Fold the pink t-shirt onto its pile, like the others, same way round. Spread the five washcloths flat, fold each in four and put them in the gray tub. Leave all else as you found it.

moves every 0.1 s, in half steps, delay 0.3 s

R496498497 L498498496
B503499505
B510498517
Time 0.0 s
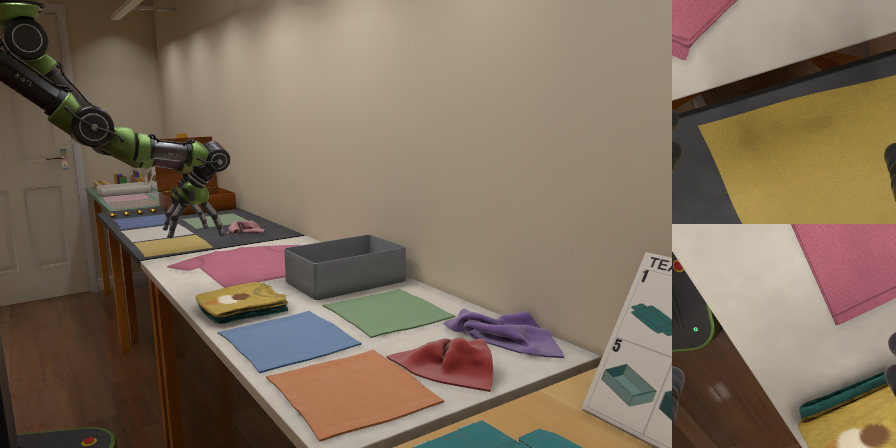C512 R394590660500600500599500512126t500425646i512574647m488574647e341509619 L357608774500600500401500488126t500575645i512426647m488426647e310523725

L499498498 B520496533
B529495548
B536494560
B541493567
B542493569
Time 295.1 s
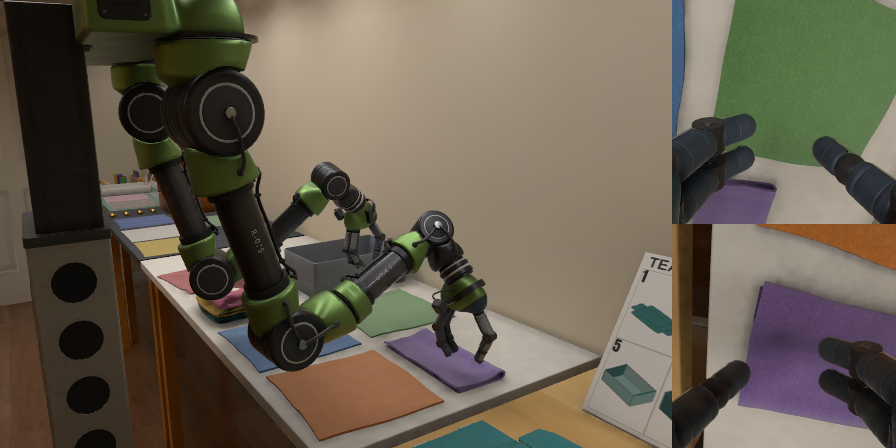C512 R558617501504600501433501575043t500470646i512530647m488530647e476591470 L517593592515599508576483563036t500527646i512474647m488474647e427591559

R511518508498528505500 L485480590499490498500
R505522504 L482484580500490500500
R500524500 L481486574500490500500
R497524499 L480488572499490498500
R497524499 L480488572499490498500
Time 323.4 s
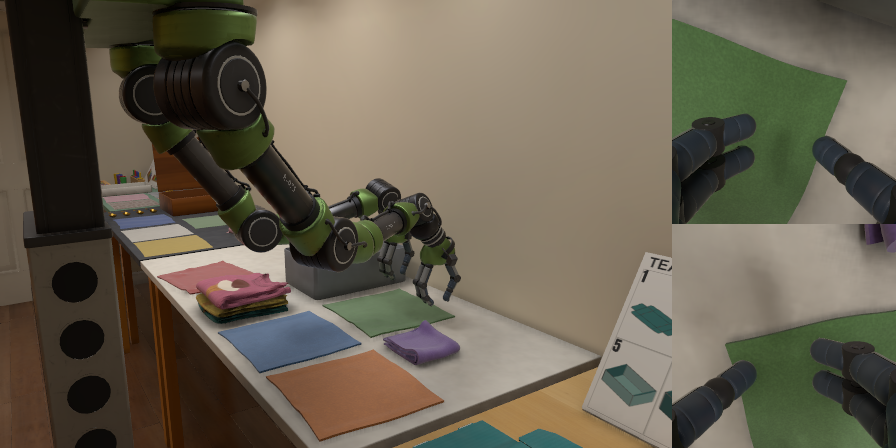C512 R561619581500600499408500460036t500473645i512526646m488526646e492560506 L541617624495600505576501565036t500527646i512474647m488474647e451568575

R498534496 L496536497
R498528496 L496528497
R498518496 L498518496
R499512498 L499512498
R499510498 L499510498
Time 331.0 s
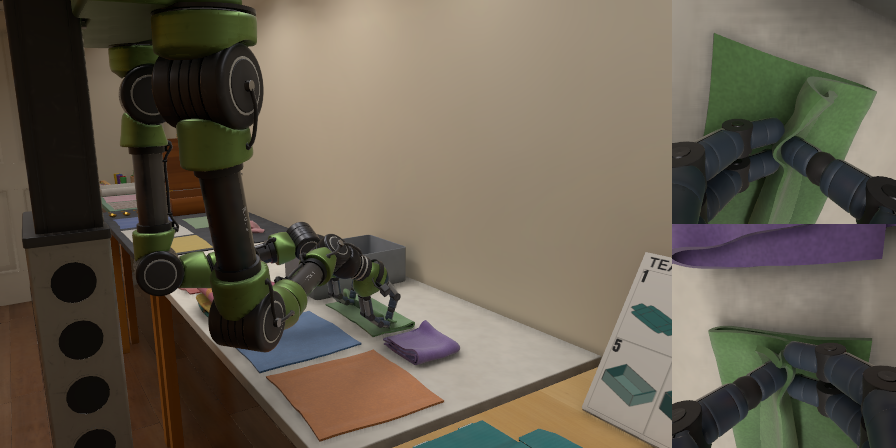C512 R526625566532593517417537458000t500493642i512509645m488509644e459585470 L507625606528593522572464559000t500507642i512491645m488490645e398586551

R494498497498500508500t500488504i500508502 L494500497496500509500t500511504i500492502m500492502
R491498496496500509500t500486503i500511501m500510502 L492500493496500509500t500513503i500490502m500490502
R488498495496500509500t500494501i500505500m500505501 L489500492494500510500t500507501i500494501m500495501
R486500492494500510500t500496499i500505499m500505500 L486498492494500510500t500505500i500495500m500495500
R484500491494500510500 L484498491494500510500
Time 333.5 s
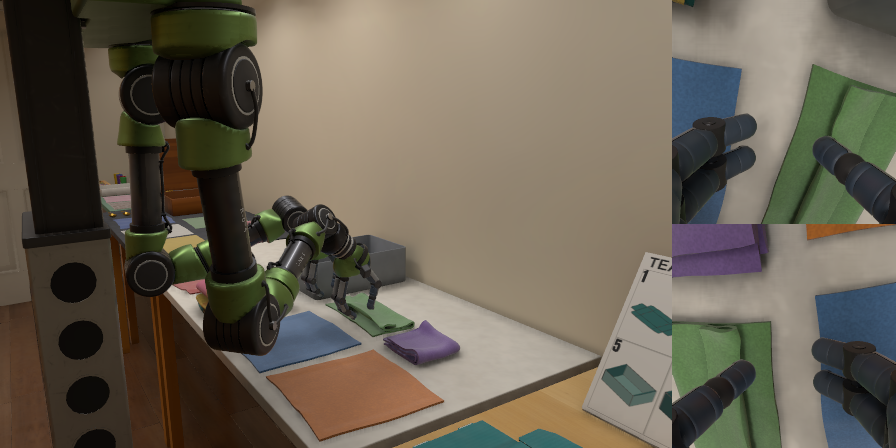C512 R510614557515598508412517456036t500473646i512526647m488526647e457585467 L490614598511599513577483562036t500527646i512474647m488474647e393586550

R520506512496500509500t500503499i500498500m500498500 L519504510495502507500t500497499i500502499m500502499
R541512525491500516500t500510497i500494498m500494498 L541510521490502515500t500491497i500506498m500507498
R556516536489502522500t500503499i500498500m500499500 L558516532486504521500t500496499i500502499m500503499
R562518539488502525500t500511497i500492498m500492498 L563518536486504524500t500489497i500508498m500509498
R561516537488502525500t500500501i500499501m500499501 L562516535486506524500t500500501i500501501m500501501
R559514536488500525500t500502502i500497501m500497501 L561514533485506522500t500499501i500502501m500502501
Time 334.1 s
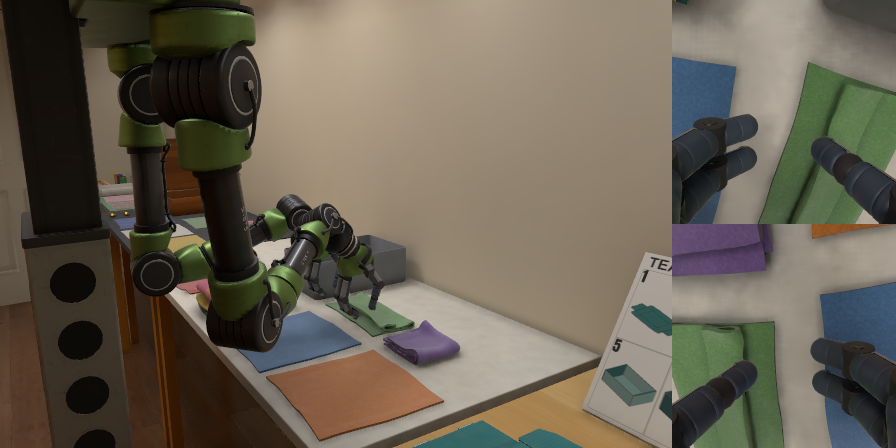C512 R514616560510599505411511455028t500478644i512523646m488523646e461583474 L494616600506599510578489562027t500522644i512477645m488478646e403586553

R558514535488500525500t500500502i500498501m500498501 L559514534485504522500t500500502i500501501m500501501
R559516536488500525500t500503501i500496501m500496501 L561516533485504522500t500498501i500503501m500504501
R561516537488502525500t500503500i500495500m500495500 L561516533485504522500t500497501i500504501
R558516535490502524500t500503499i500498499m500498499 L559516529485504519500t500497500i500504500m500503500
R539518522492502515500t500512496i500491497m500491497 L541516521490502515500t500495499m500504499
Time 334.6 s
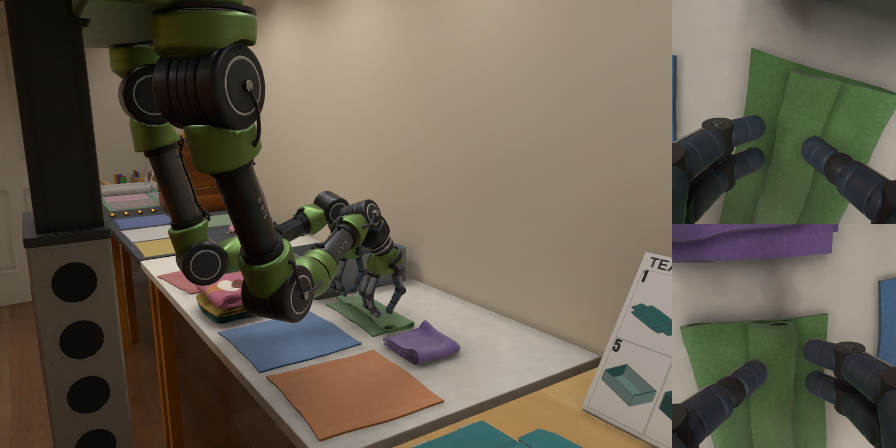C512 R527620568491599495411490456021t500481646i512519647m488519647e474576491 L508620608489599498580510559021t500519645i512480646m488482646e426582564

R519520510t500504499i500497499m500497499 L519518510495502507500t500488496i500509497m500510497
R503520501t500508497i500493498m500493498 L503520501t500497499i500503499m500503499
R498518496502500499500t500494502i500502501m500502501 L496520497t500503501i500500501m500498501
R498518496 L496518497
R499516498i500504502m500504502 L499516498
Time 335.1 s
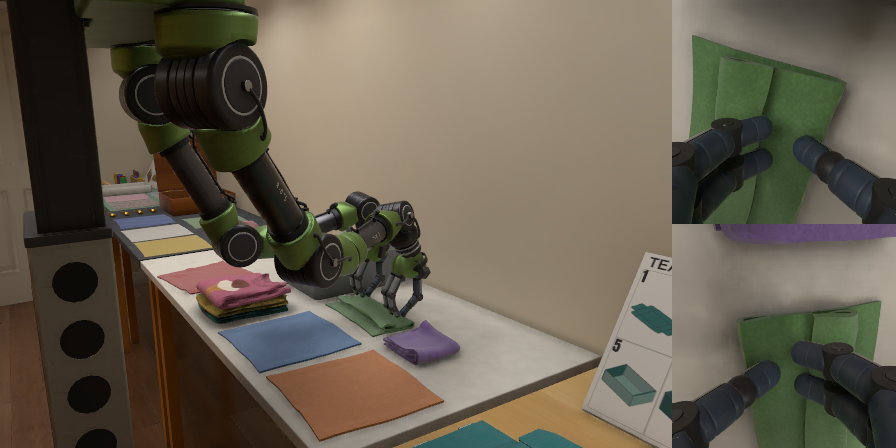C512 R536624574478597489413475458005t500490643i512512645m488512645e484568501 L517624613477597490579525556004t500510643i512488645m488489645e438576571

R500514500m500502501 L500514500
R499510498t500496501i500504501m500503501 L499510498t500504501i500497500m500497500
R495508496503500496500t500495501i500503500 L495508496503500496500t500506501
R492506493503500494500t500491501i500504500m500504500 L493506495503500494500t500509502i500496500m500496500
R490506494502500492500t500490502i500504500m500504500 L492506493505500493500t500511502i500496500m500496500
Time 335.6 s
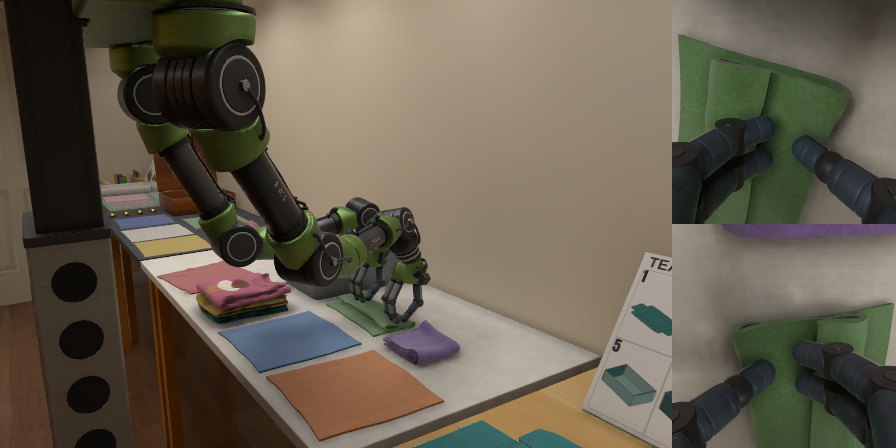C512 R536628574478597489412476458011t500486645i512514647m488514646e484568501 L517628613477597490580524555010t500513644i512486647m488486647e438576570

R490504494502500492500t500489502m500504500 L492506493505500493500t500512502i500496500m500496500
R490506494503500494500t500488502i500504500m500505500 L492506493504500495500t500514502i500496500m500496500
R492506493503500494500t500487502i500504500m500504500 L492506493504500495500t500514502i500496500m500496500
R493506495t500485501i500505500m500505500 L492506493504500495500t500516502i500495500m500495500
R493506495503500496500t500486501i500505500m500504500 L490508494503500496500t500515502i500495500m500495500
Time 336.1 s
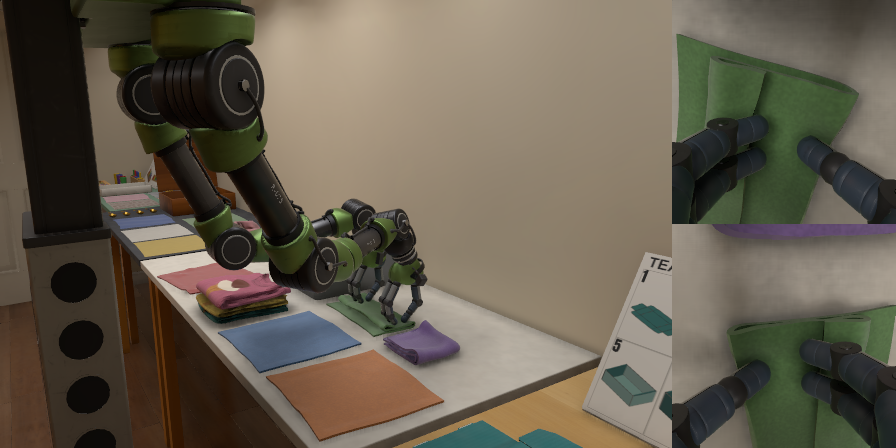C512 R535628573483598492411481458021t500481644i512519647m488519647e481571498 L516628612482598494581518556020t500519644i512481647m488481647e434579568

R492506493503500496500t500485501i500505500m500505500 L490508494503500496500t500515501i500495500m500495500
R492506493t500486501i500505500m500505500 L493508495t500515501i500495500m500495500
R492508493501500497500t500487501i500505500m500505500 L493508495501500497500t500515501i500495500m500495500
R493508495t500487501i500506500m500506500 L493508495t500515501i500494500m500494500
R493508495499500498500 L490508494502500499500
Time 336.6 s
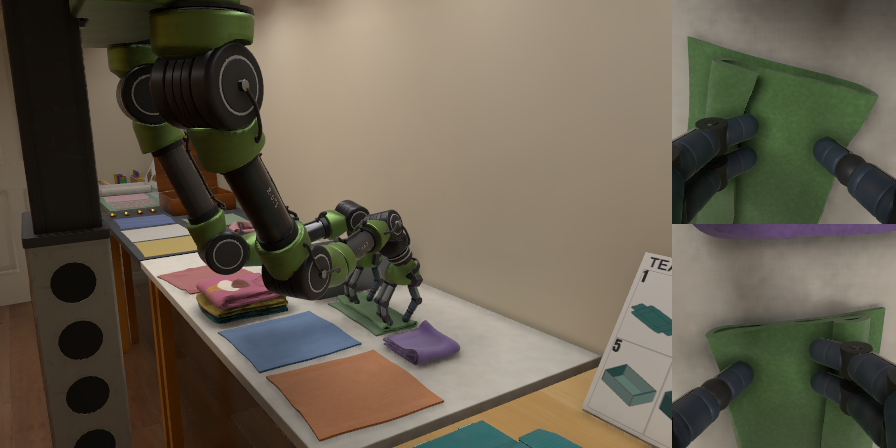C512 R533627572488599495411486457039t500469645i512526647m488526647e478573495 L514627611486599497581513556038t500530645i512474647m488474647e430580566

R490508494499500498500t500488501i500505500m500505500 L490508494t500513501i500495500m500495500
R490508494t500491501m500504500 L491508496500500500500t500510501i500496500
R492508493500500500500t500490500i500505500m500505500 L493508495500500500500t500510500i500495500m500495500
R493508495500500500500 L493510495t500508500
R493508495t500492500i500506500m500505500 L493510495t500509500i500494500m500494500
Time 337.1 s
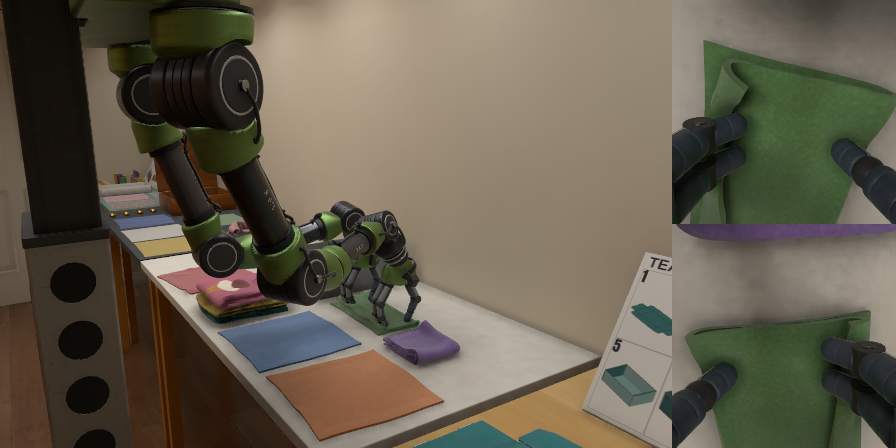C512 R532627572491599495410489457056t500459645i512533647m488533647e476574493 L513627610489599499582510557056t500541645i512467647m488467647e428581565

R493508495500500500500m500504500 L493508495t500507500m500496500
R492506493t500493500i500506500m500507500 L490508494500500500500t500508500i500494500m500494500
R492508493t500494501i500504500m500507500 L490508494i500494500m500496500
R492508493498500501500t500493500i500505500m500509500 L490508494t500508500i500493500m500494500
R492506493t500495500m500504500 L493508495t500506500i500496500
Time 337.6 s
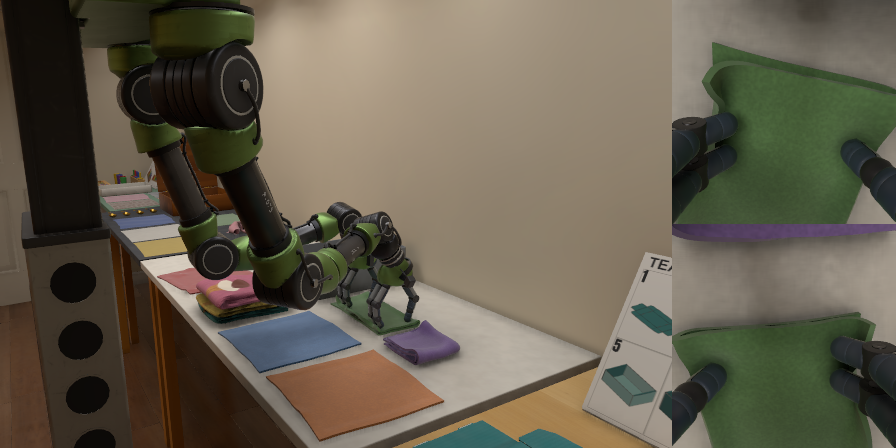C512 R530627571492600496410491457068t500453645i512539647m488538646e474576492 L512627609490599499582509557068t500547645i512461647m488461647e425582564

R492506493500500500500t500494500i500505500m500504500 L493508495499498503500t500506500i500496500m500494500
R493506495 L493506495m500496500
R493506495t500494500i500506500m500504500 L490506494t500507500i500495500m500495500
R492506493t500496500i500504500 L490506494499500503500
R490506494498502501500t500494500i500506500m500505500 L490506494t500507500i500495500m500495500
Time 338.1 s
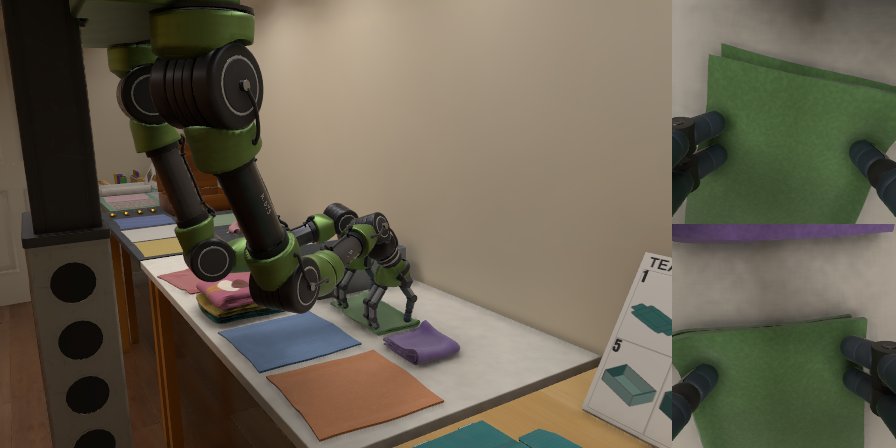C512 R529628570494600497410493456081t500448645i512545647m488546647e473577490 L511628608492600500582507557080t500552645i512454647m488455647e423583563

R490506494i500504500 L491506496500500500500t500505500
R492506493t500495500i500505500m500505500 L493506495t500506500i500495500m500495500
R493506495498500501500m500504500 L493506495t500504500m500496500
R493506495t500495500i500505500m500505500 L492506493t500505500i500495500m500494500
R493506495m500504500 L492506493i500496500m500496500
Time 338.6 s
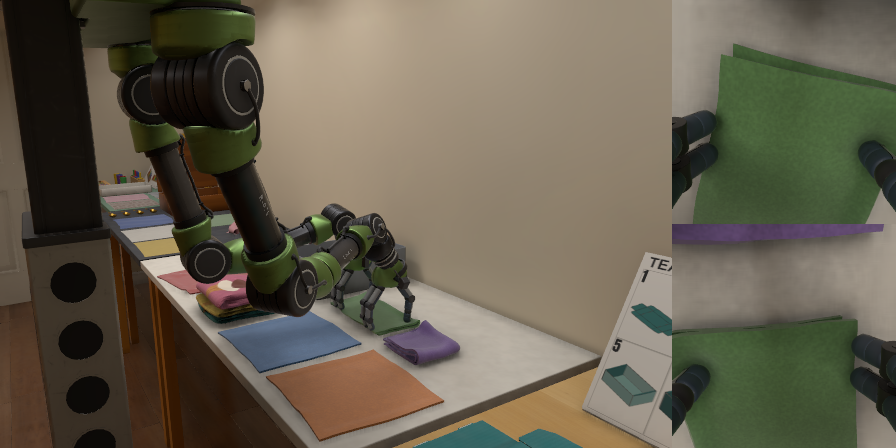C512 R527628570494600497410494457093t500442645i512552647m488552647e472577489 L509628607492600501582506557092t500558645i512449647m488449647e421583562

R492504493t500495500i500505500m500505500 L492506493t500505500i500495500m500495500
R492504493499500503500 L493506495t500504500
R492504493 L493506495499500503500
Lt500501501
Rt500501501 Lt500499501
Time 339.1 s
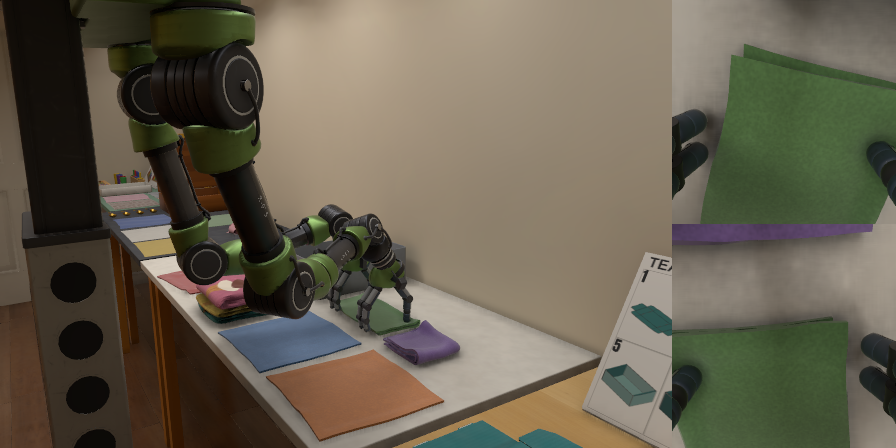C512 R526628569495600497410494457105t500436645i512558647m488558647e471578488 L508628606493600501582505557105t500564645i512442647m488442647e420584561

Rt500503501 L496504497t500498501
Rt500504501 Lt500497501
Rt500505501 Lt500496501
Rt500505501 Lt500495501
Rt500505501 Lt500494501
Rt500506501
R497498495 L496498497t500494501
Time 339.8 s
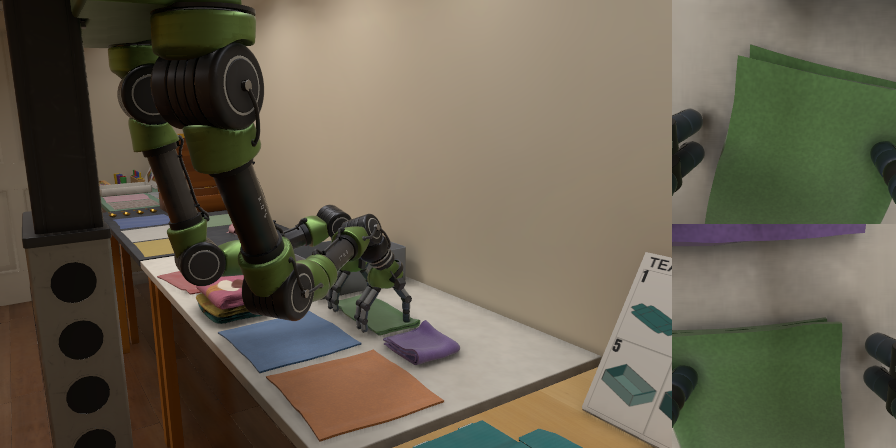C512 R525628569495600498410495457106t500436645i512559647m488559647e470578487 L508628606493600502582505557106t500564645i512441647m488441647e419584560

R497488495t500506501 L496488497t500494500
R498476496 L496476497t500494500
R499466498 L497466499
R501460490501500497500t500502500i500499500m500498500 L501466497500492500500t500497500i500501500m500501500
R504458470503502494500t500506501i500494501m500494501 L505472493501482497500t500493501i500506501m500506501
R507458455505502493500t500501500i500499500m500499500 L508478486500470496500t500499500i500501500m500501500
R512458446504502491500t500511500i500491501m500491501 L509480484500466496500t500489501i500507501m500507501
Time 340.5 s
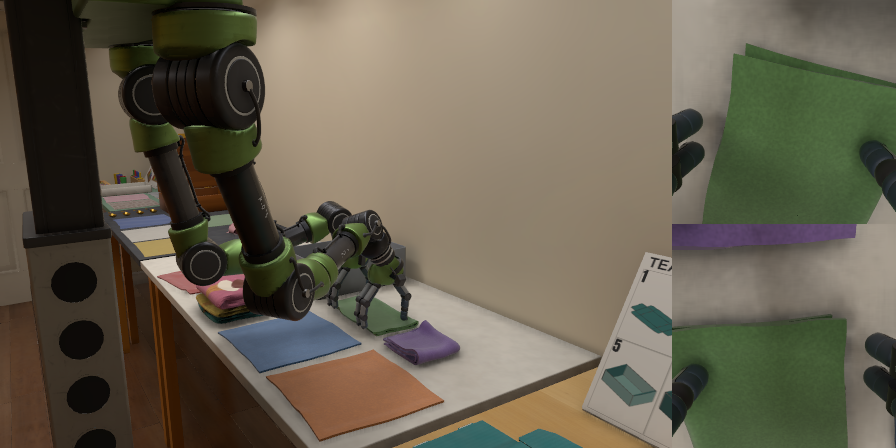C512 R525624569494600497410493457100t500442646i512559647m488559647e471578487 L507624606492600501582506557099t500558646i512441647m488441647e420584561

R512458446504502491500t500500499i500499499m500499499 L511482483503464496500t500500499i500501499m500501499
R512458446504502491500t500505500i500495500m500495500 L512484484503464496500i500503499m500503499
R512458446504502491500t500514499i500488500m500488500 L510484485503462496500t500502499i500502499m500502499
R513458445504502491500t500502500i500499500m500499500 L510484485500462496500t500498500i500501500m500501500
R514456447506502490500t500508499i500493500m500493500 L510482485500462496500t500486500i500508501m500508501
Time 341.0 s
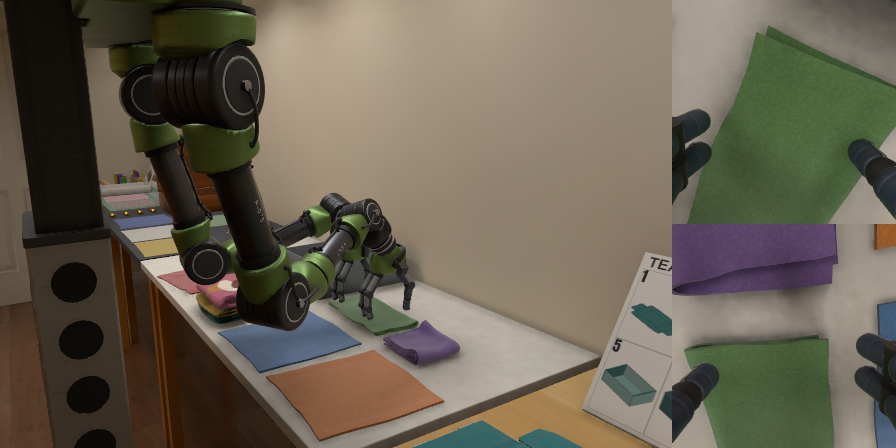C512 R528615559500600501409501458087t500449646i512553647m488553647e467581479 L509620604495600500568504574087t500551646i512446647m488446647e422583560

R513456445506502490500t500492499i500503499m500504499 L512484484502464495500t500497500i500503500m500504500
R512458446505502488500t500496499i500500499m500500499 L510484485503464496500t500498500i500504500m500504500
R512458446503502489500t500495500 L510484485503464496500t500501500i500500499m500500499
R510460451502502492500t500501500i500497500m500497500 L510488485501462497500t500487499i500507500m500506500
R504462461503502494500 L510498485501460497500t500498500i500503500m500503500
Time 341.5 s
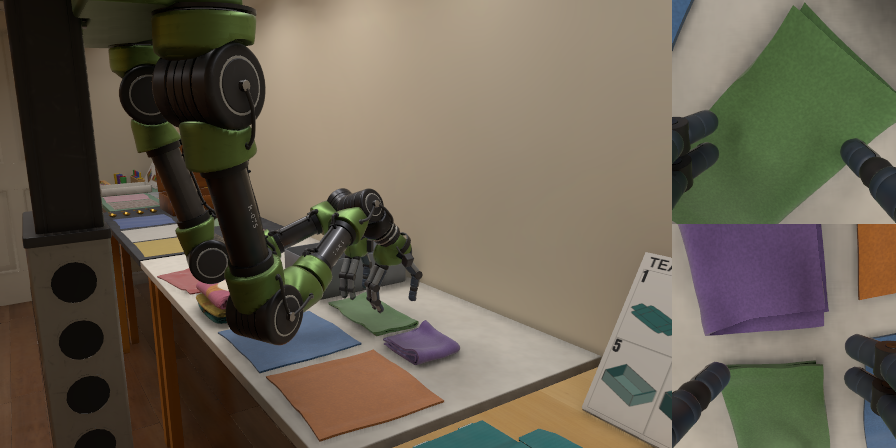C512 R531606548507600505409509459076t500454645i512547647m488547647e464584472 L512616601498600500545501589076t500545645i512451647m488452647e426582560

R501464468t500505500i500495500m500495500 L512506484500458500500t500498500i500505500m500505500
R498464471503502496500t500509500i500494500m500493500 L512510484500458500500t500500501i500502500m500502500
R497464474503502496500t500503500i500497500m500497500 L513512486500458500500t500488499i500508500m500508500
R497466474t500505500i500496500m500496500 L510514485500458500500t500499500i500501500m500501500
R497466474501502497500t500514498i500488499m500489499 L510512485500458500500t500490498i500509499m500509499
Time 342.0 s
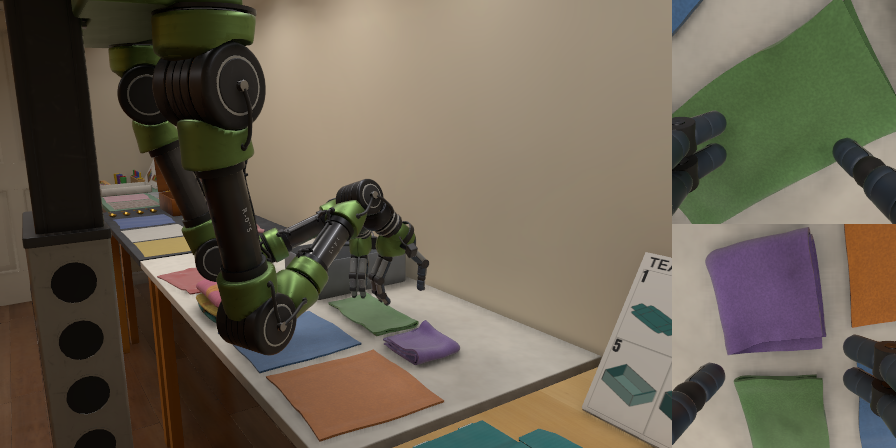C512 R533597539513599507409515461073t500454645i512544647m488544647e462585467 L515615598500600500517500599068t500542645i512456647m488456647e431581560

R497466474500502496500t500504500i500495500m500495500 L510512485500458500500t500503500i500504500m500504500
R497466474502502495500t500504500i500495500m500495500 L510512485500458500500t500499500i500505500m500505500
R497466474503502496500t500505500i500496500m500496500 L510514485500458500500t500500501i500501500m500501500
R497466474503502496500t500515497i500489498m500489498 L510512485500456500500t500489498i500506499m500506499
R497466474t500502500i500498500m500498500 L511512487500456500500t500497500i500503500m500503500
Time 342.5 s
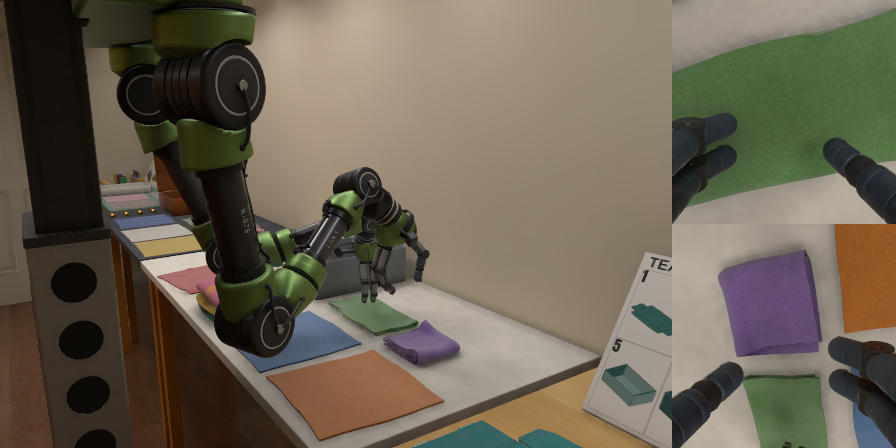C512 R533590534516598508409518462052t500466645i512535646m488535646e462585466 L517619595500600500485500599053t500534645i512464646m488464646e437578560

R496472477501502497500t500509498i500492499m500492499 L509516488500464500500t500488497i500511498m500511498
R498480483t500496502i500500501m500500501 L505522493t500504501i500501500m500501500
R498492488t500500501 L500526496i500499501m500499501
R500496491t500507499i500494499m500494499 L499528498
R499498494t500502500i500498500m500498500 L497528499
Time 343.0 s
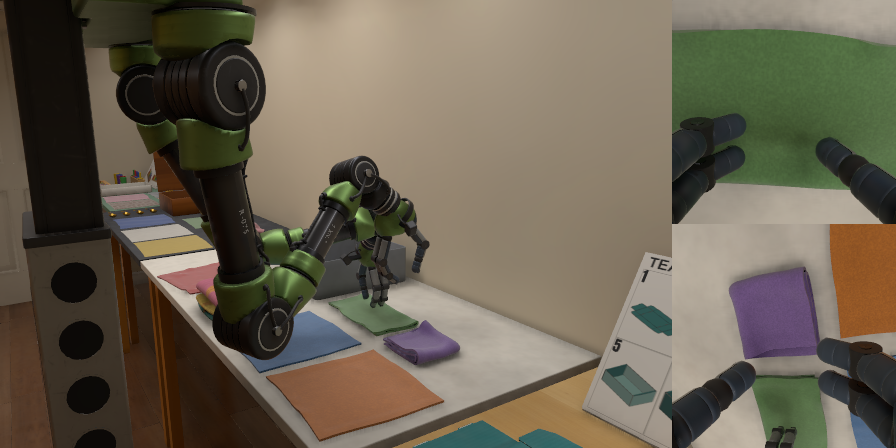C512 R533583529518598510409520464036t500475644i512528646m488528646e461585465 L520622592500600500457500590038t500526644i512471646m488471645e443576560

Rt500508498i500493499m500493499 L497522499i500499500
Rt500495501i500502501m500502501 L498516501500500500500
L500514500
L500512500t500501500
Rt500497501
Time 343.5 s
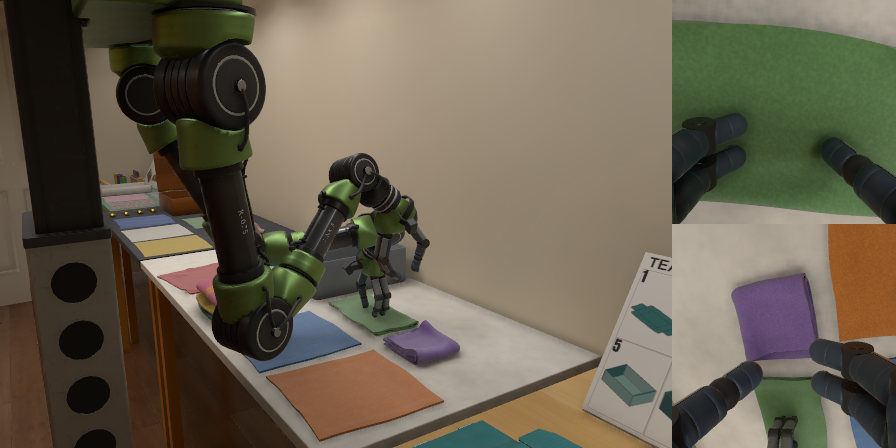C512 R533583527518598510409521464027t500479644i512523646m488523646e461585465 L520628592500600500455500589047t500532645i512468647m488468647e443576560

L498510501
R500500500 Lm500499500
hold
Lt500501501
hold
Li500498501
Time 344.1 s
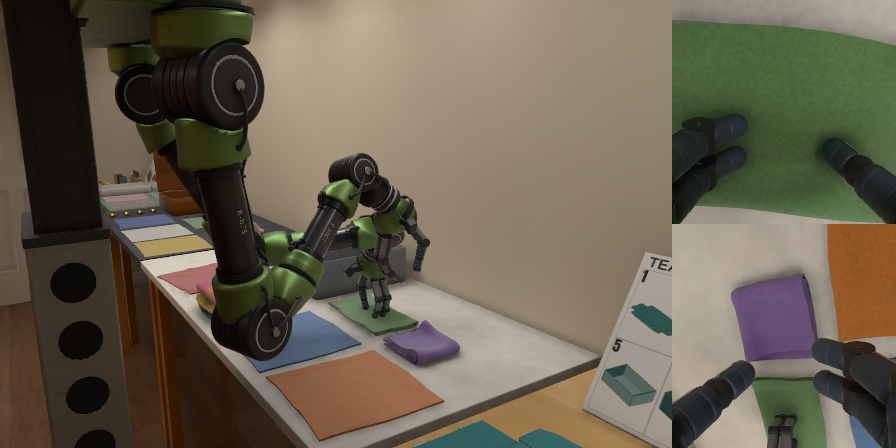C512 R533583527518598510409521464036t500472645i512526647m488526646e461585465 L520628592500600500455501589047t500533645i512469646m488469646e443576560

R499500503 Lm500498501
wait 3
Lt500499500i500499501m500499501
Lt500492499i500505500m500505500
Lt500485496i500511498m500510498
Lt500481494i500515497m500514497
Lt500485495i500513497m500513497
Lt500493499i500507499m500508499
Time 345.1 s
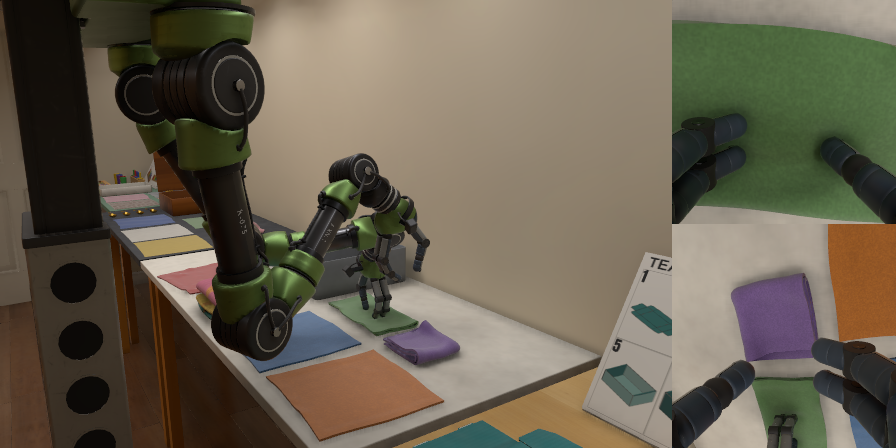C512 R533583527518598510409521464036t500472645i512526647m488526646e461585465 L520628592501600500455501589042t500529645i512469646m488469646e443576560

Lt500499502i500503501m500503501
Lt500504503i500499502m500500502
Lt500508503i500496502m500496502
Lt500511503i500493502m500493502
Lt500511502i500492502m500493502
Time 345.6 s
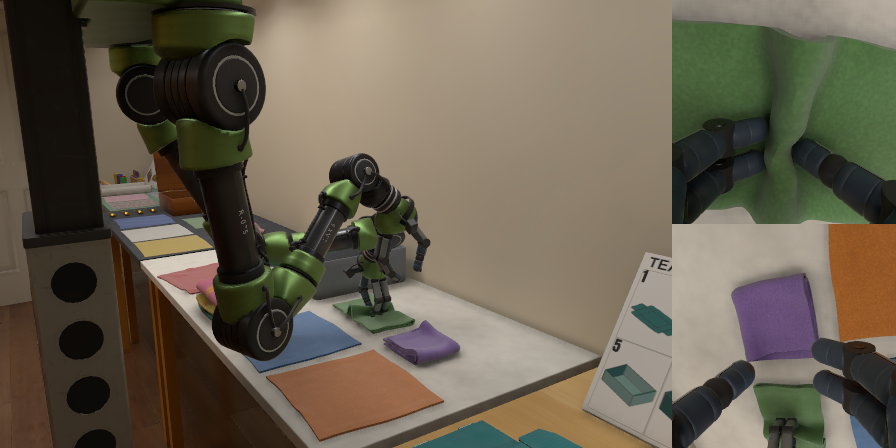C512 R533583527518598510409521464036t500472645i512526647m488526646e461585465 L520629592501600500455501589015t500514642i512482644m488482644e443576560

Lt500510503i500492503m500492503
Lt500506502i500494503m500495503
Lt500498500i500499501m500499501
Lt500490497i500505499m500505499
Lt500485495i500510497m500509497
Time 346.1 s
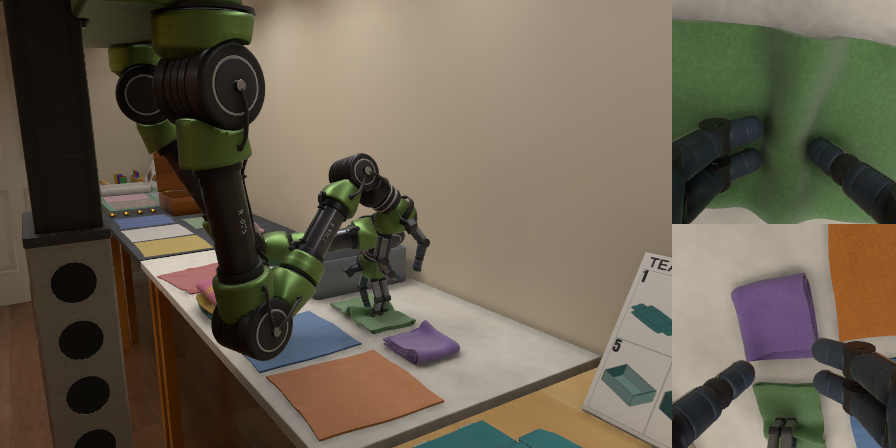C512 R533583527518598510409521464036t500472645i512526647m488526646e461585465 L520628592501600500455500589030t500525645i512478645m488478646e443576560

Lt500484495i500511497m500511497
Lt500482493i500514496m500515496
Lt500485494i500513496m500514496
Lt500489496i500511497m500511497
Lt500489496i500511497m500511497
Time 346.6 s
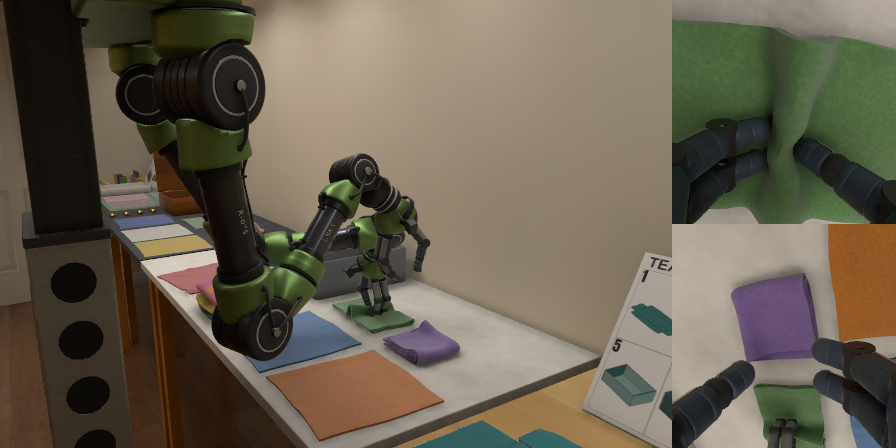C512 R533583527518598510409521464036t500472645i512526647m488526646e461585465 L520629592501600500455500589009t500512641i512485643m488485644e443576560

Lt500488495m500512496
Lt500485493i500515495m500515495
Lt500480489i500519492m500519492
Lt500479489m500519492
Lt500478488i500519492m500520491
hold
Li500520491
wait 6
L496490500502500499500
L495474498503502496500
L495460498503502494500
L497452499505502493500
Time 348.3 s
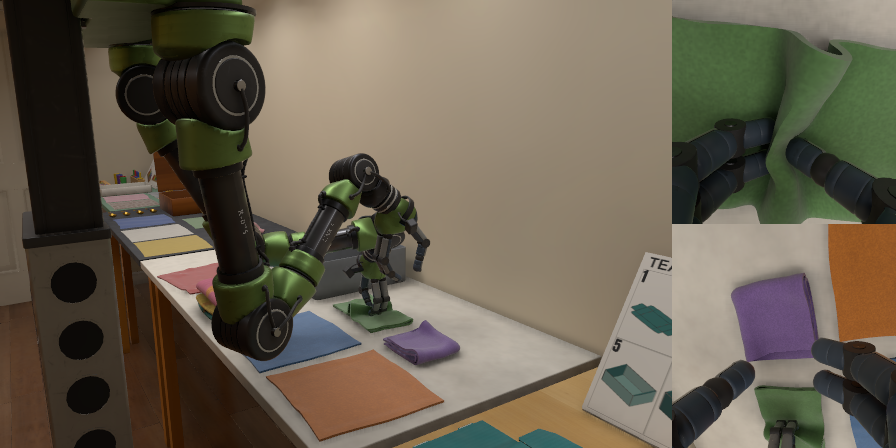C512 R533583527518598510409521464036t500472645i512526647m488526646e461585465 L520628592501600500455500589004t500509641i512488644m488488644e443576560

L497450499505502493500
L496450497505502493500
L496450497505502493500
L497450499505502493500
L504452503507512492500
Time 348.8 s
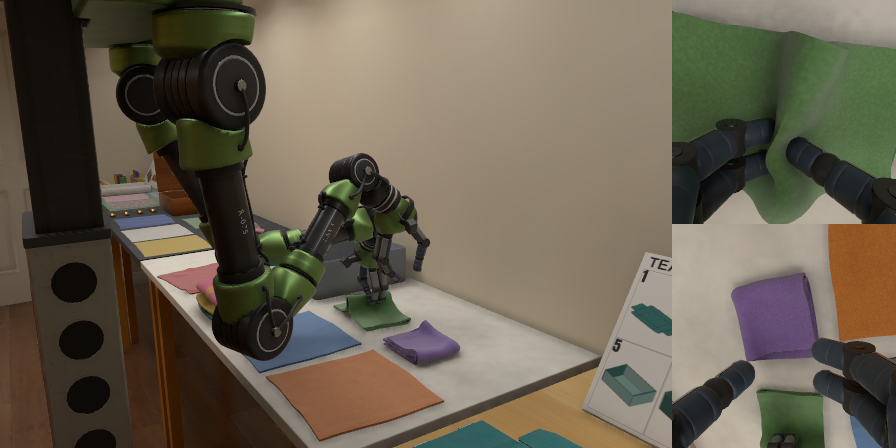C512 R533583527518598510409521464036t500472645i512526647m488526646e461585465 L520619592506600503456500590004t500510641i512488644m488488644e440577559

L507454505508522493500
L510456506510530493500
L510456506510532493500
L510456506511532492500
L512454505511534492500
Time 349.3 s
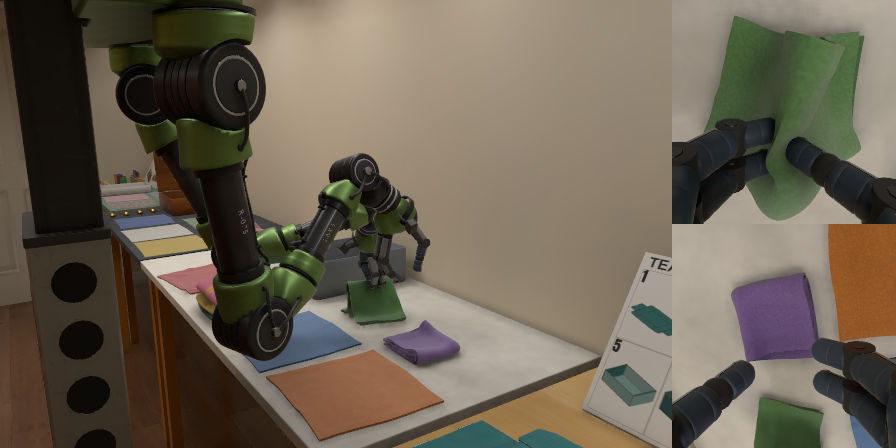C512 R533583527518598510409521464036t500472645i512526647m488526646e461585465 L521609593512599507466498594004t500509641i512488644m488488644e439578559

L512456505511534492500i500520491
L513458507512534493500
L513470507511534496500
L514480508511534499500t500478488m500520491
L515490508512534500500
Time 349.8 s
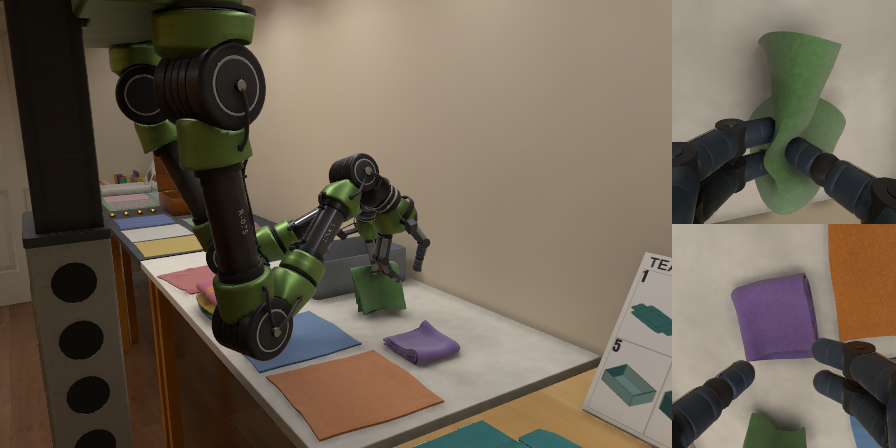C512 R533583527518598510409521464036t500472645i512526647m488526646e461585465 L524600594520597511489491599003t500509641i512488644m488488644e436579558

L516492509512536500500
L516494509512536500500t500478487i500521490m500521490
L516494509512536500500
L516494509512536500500
L516494509512536500500
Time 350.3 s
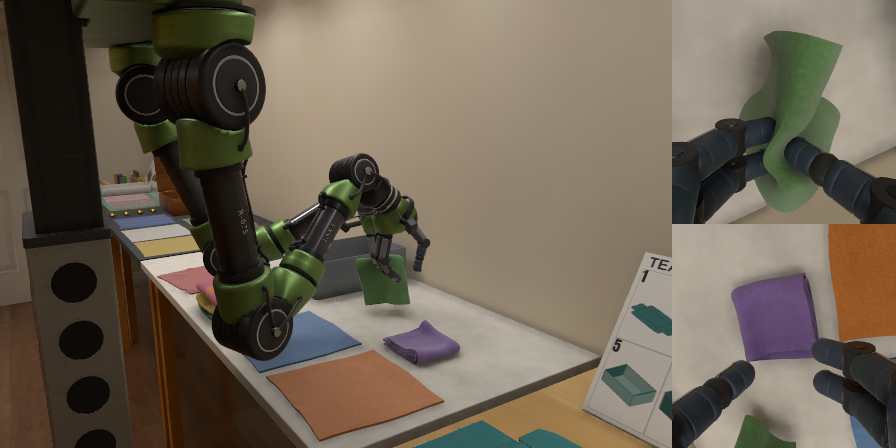C512 R533583527518598510409521464036t500472645i512526647m488526646e461585465 L528597596523597513515483597003t500509641i512488645m488489645e434580558

L516494509512536500500
L515494508512536500500
L515494508512534500500
L516494509512534500500
L516494509512536500500
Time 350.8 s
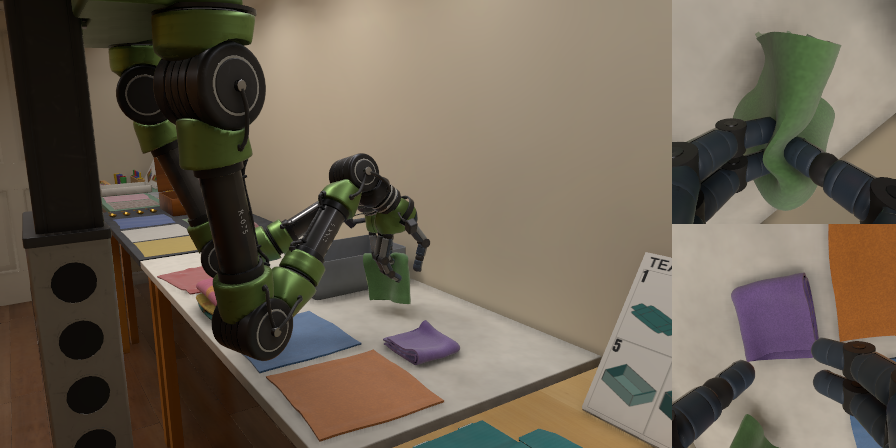C512 R533583527518598510409521464036t500472645i512526647m488526646e461585465 L532596598525596515540476588003t500508641i512488645m488489645e433580559

L516494509510536501500
L515492508510536501500
L516492509512536500500
L516492509512536500500
L515494508512534500500
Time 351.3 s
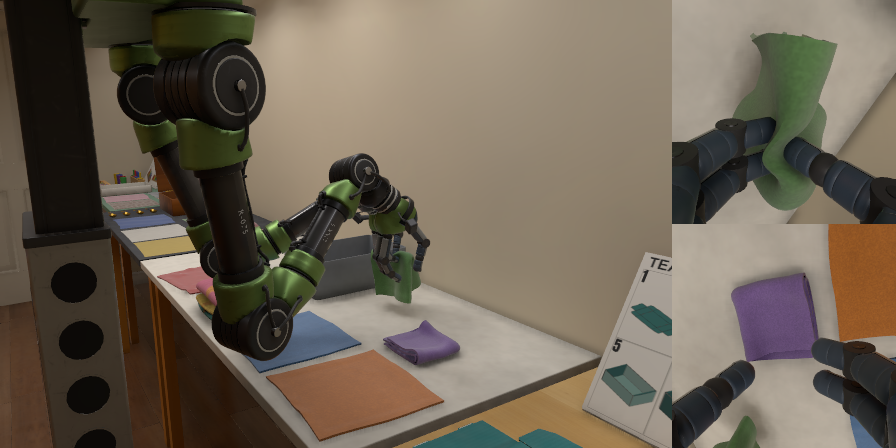C512 R533583527518598510409521464036t500472645i512526647m488526646e461585465 L536595600528595515562470573002t500508641i512488645m488489645e432580560

L510494506509524500500
hold
L500498500
hold
hold
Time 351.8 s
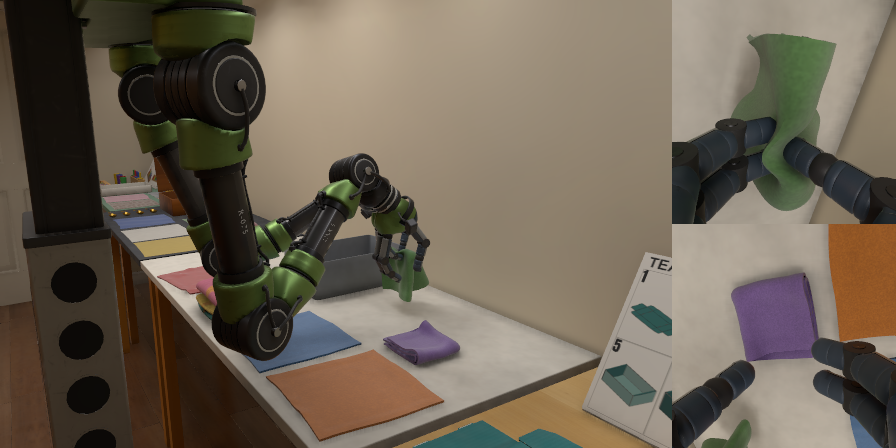C512 R533583527518598510409521464036t500472645i512526647m488526646e461585465 L539594602530594516576466556002t500508641i512488645m488489645e432580561

hold
hold
hold
hold
hold
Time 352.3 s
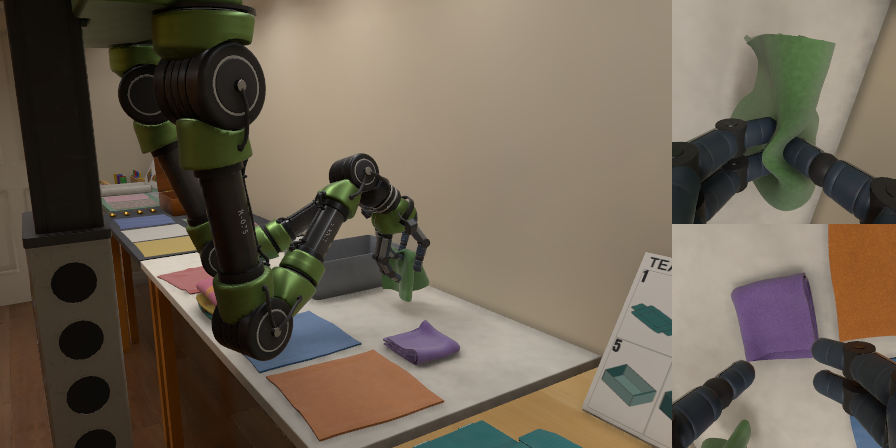C512 R533583527518598510409521464036t500472645i512526647m488526646e461585465 L539594602531594516576466556002t500508641i512488645m488489645e432580561

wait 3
L500504500505502493500
L503510501511502483500
L504516503514504476500
L504518503517504473500
L505518502516504471500
L505518502518502470500
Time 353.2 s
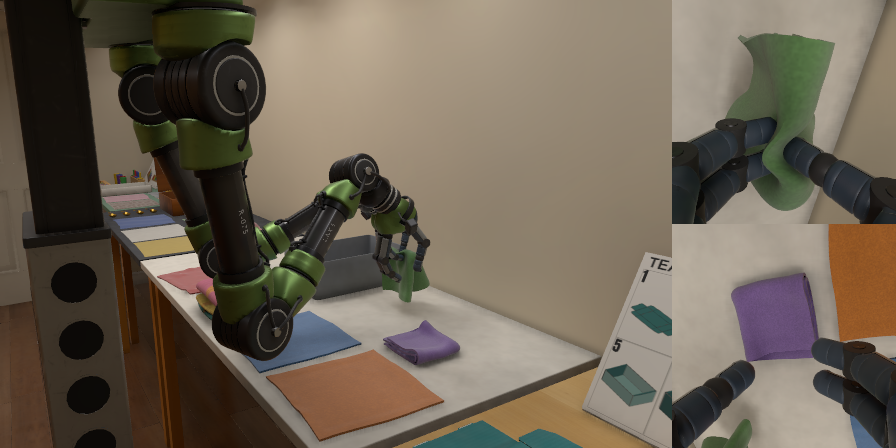C512 R533583527518598510409521464036t500472645i512526647m488526646e461585465 L540595602536591519574460554002t500508641i512488645m488490645e428582560

L506518503518502470500
L503518501517502473500
L493520495514502479500
L480522488508502486500t500477487
L472524486506502490500
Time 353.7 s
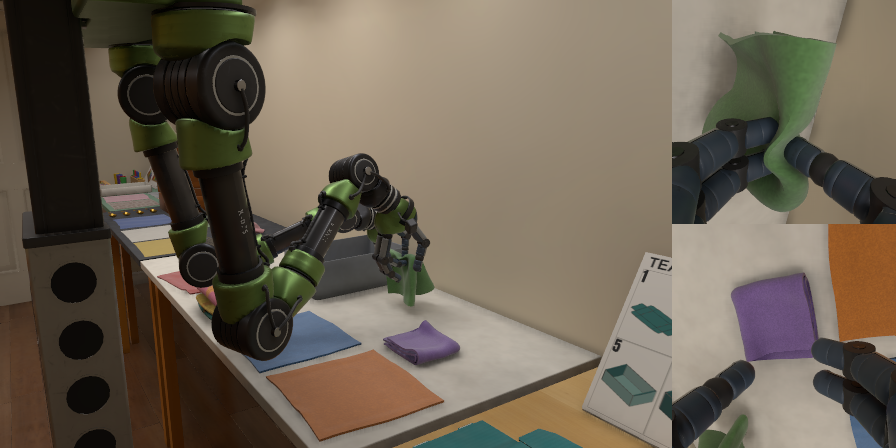C512 R533583527518598510409521464036t500472645i512526647m488526646e461585465 L542599603554579529564439547002t500509641i512489644m488490645e418584557

L469524485504502491500
L468526483504500491500
L468524483i500521490
L465524482502500495500
L464524481
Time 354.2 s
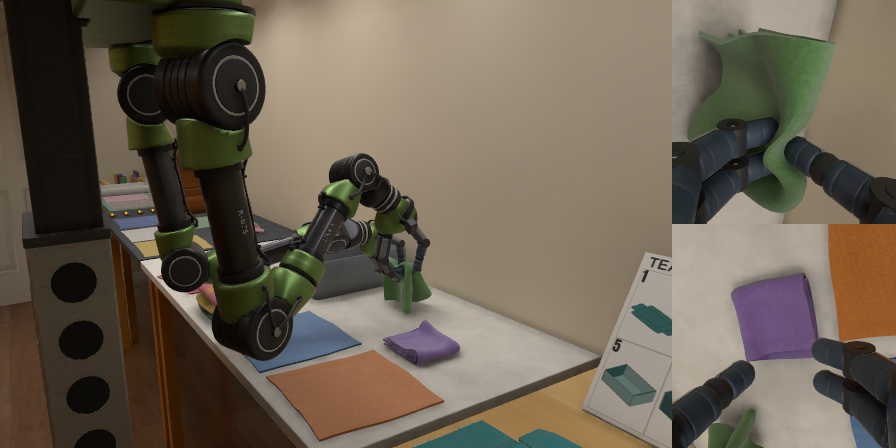C512 R533583527518598510409521464036t500472645i512526647m488526646e461585465 L538604601562572532558431542002t500509642i512489644m488490645e409586554

L463524482
L463524482
L463526482
L464524481
L464524481
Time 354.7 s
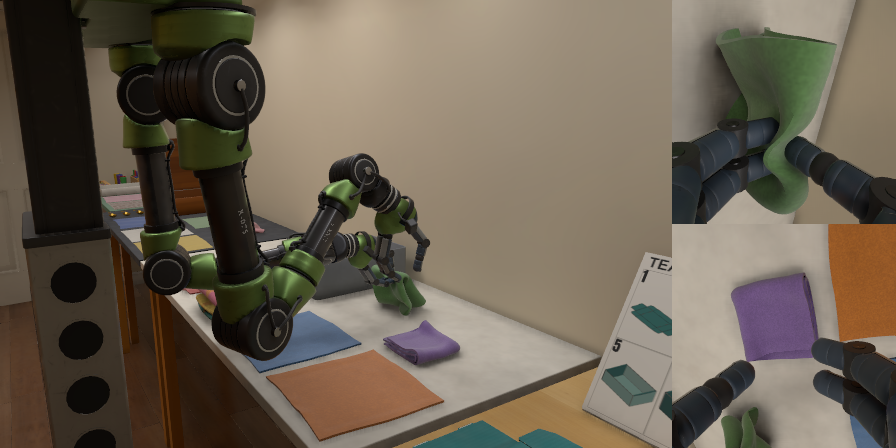C512 R533583527518598510409521464036t500472645i512526647m488526646e461585465 L531610597564569533556429542002t500509642i512489644m488490645e400586552

L464522481
L462522480501500502500
L462522480
L459522479
L459522479499500503500
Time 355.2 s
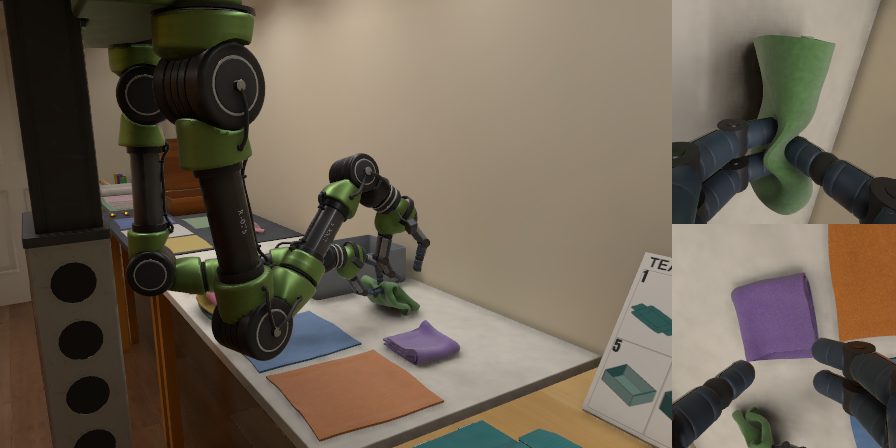C512 R533583527518598510409521464036t500472645i512526647m488526646e461585465 L523615593564570533556429542002t500509642i512489644m488490645e392586551

L459520479
L462520480499500503500
L462520480499500503500
L463518479
L474512485
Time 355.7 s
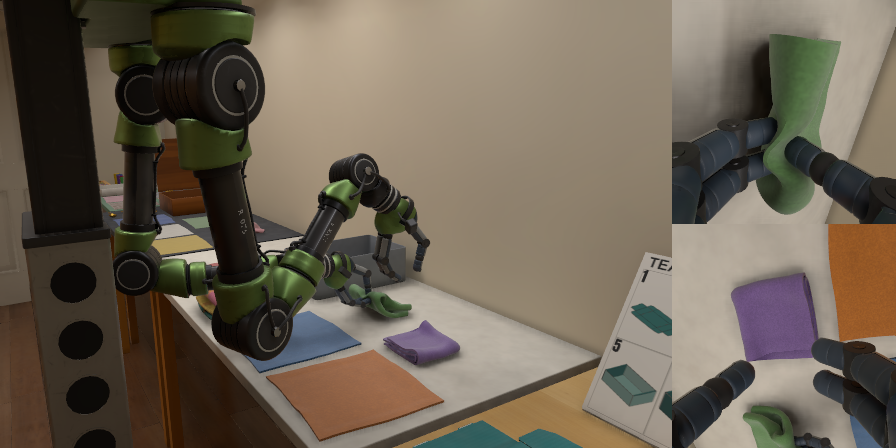C512 R533583527518598510409521464036t500472645i512526647m488526646e461585465 L515620589562571533557430542002t500509642i512489644m488490645e384584550

hold
hold
L497500499
hold
hold
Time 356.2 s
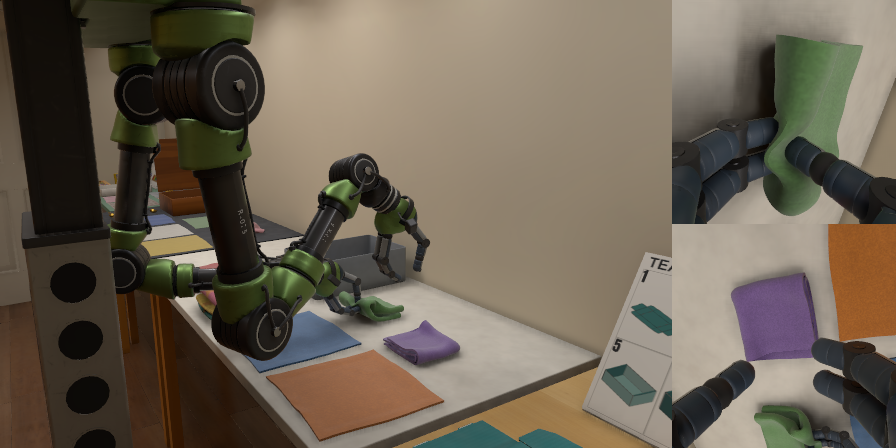C512 R533583527518598510409521464036t500472645i512526647m488526646e461585465 L509623586562572533558431542002t500509642i512489644m488490645e380583550

hold
L496502497
L493504495500500500500
L490508494t500483492i500515494m500514494
L487506493t500498499i500503499m500502499
L490504494t500508503i500495502m500494502
L493500495t500512504i500492502m500491502
L495498496t500512503i500491501m500491501
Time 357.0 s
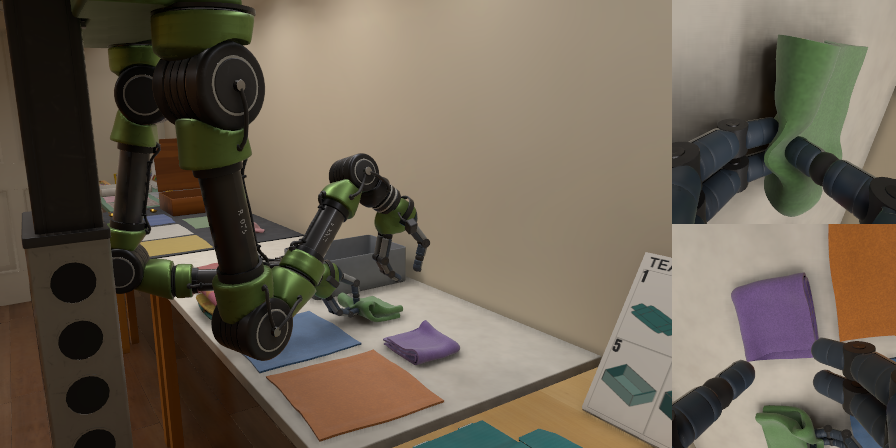C512 R533583527518598510409521464036t500472645i512526647m488526646e461585465 L508624586561572532558431543003t500509642i512489645m488490645e378583550

L495496496t500509502i500493501
L494496497t500504500m500496500
Lt500503500i500496500m500496500
L495496498
L494496497t500502500m500497500
